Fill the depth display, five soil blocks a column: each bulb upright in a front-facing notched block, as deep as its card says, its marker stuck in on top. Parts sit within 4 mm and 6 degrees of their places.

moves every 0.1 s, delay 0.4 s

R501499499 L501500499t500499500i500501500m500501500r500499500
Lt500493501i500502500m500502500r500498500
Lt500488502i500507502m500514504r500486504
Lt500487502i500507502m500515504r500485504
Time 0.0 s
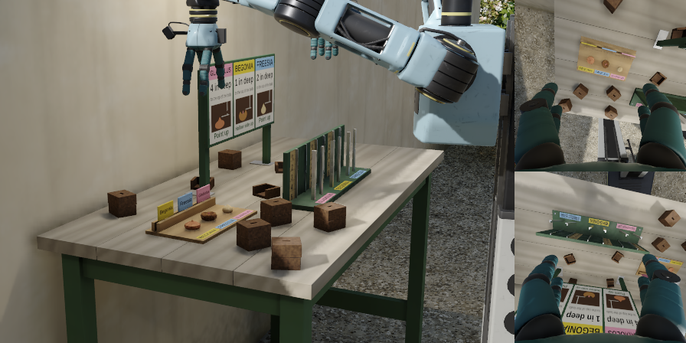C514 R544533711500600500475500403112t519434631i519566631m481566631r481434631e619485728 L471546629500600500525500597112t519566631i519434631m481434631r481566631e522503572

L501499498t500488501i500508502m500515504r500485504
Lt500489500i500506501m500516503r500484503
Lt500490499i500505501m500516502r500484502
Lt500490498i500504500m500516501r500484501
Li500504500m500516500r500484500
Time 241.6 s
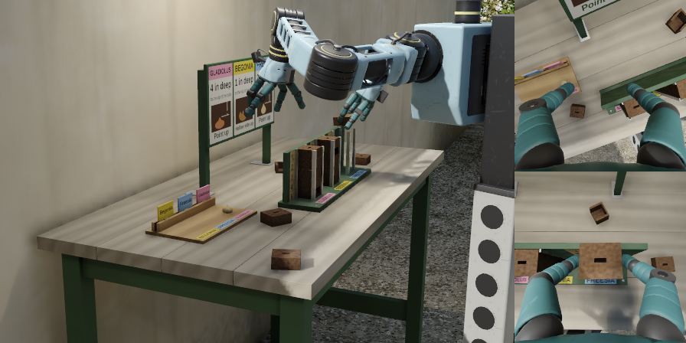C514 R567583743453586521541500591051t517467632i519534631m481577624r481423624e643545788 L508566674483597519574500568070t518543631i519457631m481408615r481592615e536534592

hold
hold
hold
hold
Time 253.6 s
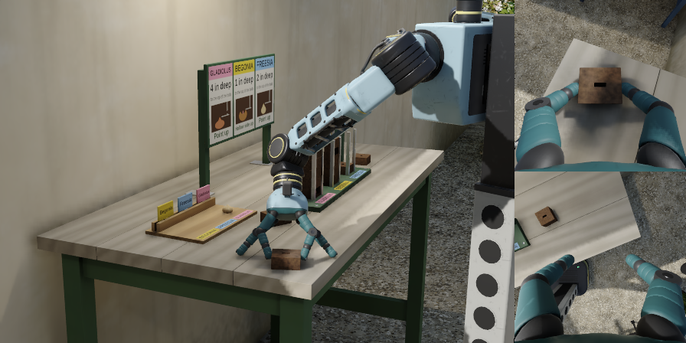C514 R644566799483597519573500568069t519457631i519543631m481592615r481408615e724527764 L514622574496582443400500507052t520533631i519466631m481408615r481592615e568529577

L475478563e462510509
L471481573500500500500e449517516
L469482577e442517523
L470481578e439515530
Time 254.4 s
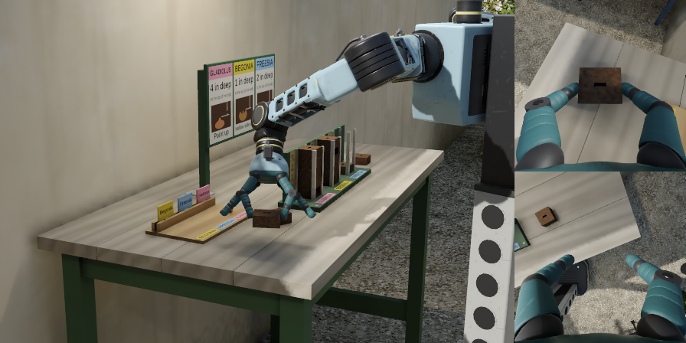C514 R644566799483597519573500568069t519457631i519543631m481592615r481408615e724527764 L504608601496582443400500507052t520533631i519466631m481408615r481592615e552529582

L494468575501527500500
L503465570502536500500
L510464565502541500500
L516466560502544499500
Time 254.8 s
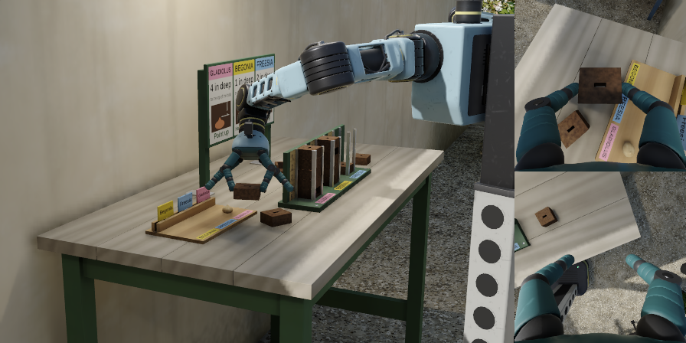C514 R644566799483597519573500568069t519457631i519543631m481592615r481408615e724527764 L493600632493582443401500513052t520533631i519466631m481408615r481592615e529533600

Re499500500 L522468558501545499500e488492520
L529472560501545499500e487490525
L537477563501543499500
L547485563501537498500
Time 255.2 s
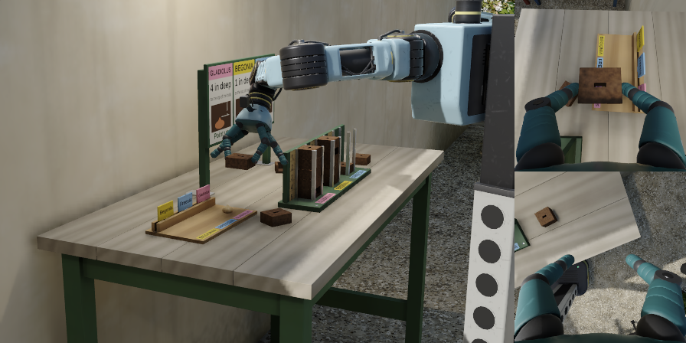C514 R644566799483597519573500568069t519457631i519543631m481592615r481408615e724527763 L493590654473583451412500547052t520533631i519466631m481408615r481592615e523533607

L554493561501532498500
L559499559501528498500e485489563
L561502559501525498500e490479572
L561503558501524498500e499466577
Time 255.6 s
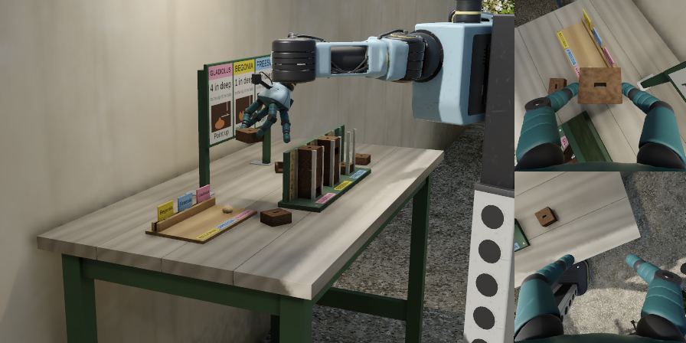C514 R644566799483597519573500568069t519457631i519543631m481592615r481408615e724527764 L502579676453583471448500586052t520533631i519466631m481408615r481592615e518530616

L561503557500523498500e508463579
L561504556500523498500e515472576
R501499499 L561504556500524498500e521485573
L561504556501524498500
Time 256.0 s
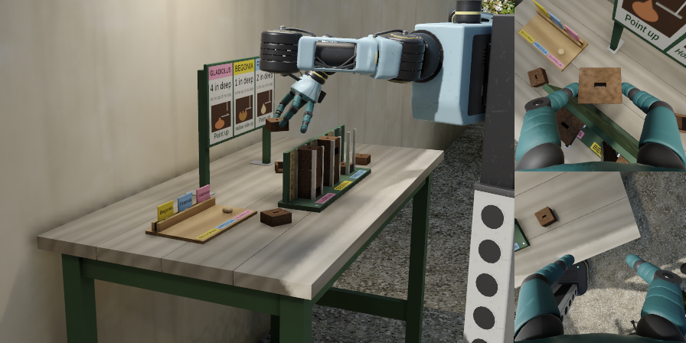C514 R644566799483597519573500568069t519457631i519543631m481592615r481408615e724527764 L524578701447584492485500599052t520533631i519466631m481408615r481592615e513523645

L559504555501523498500
L554503551501521498500
L546503544501519498500
L534502532501514498500
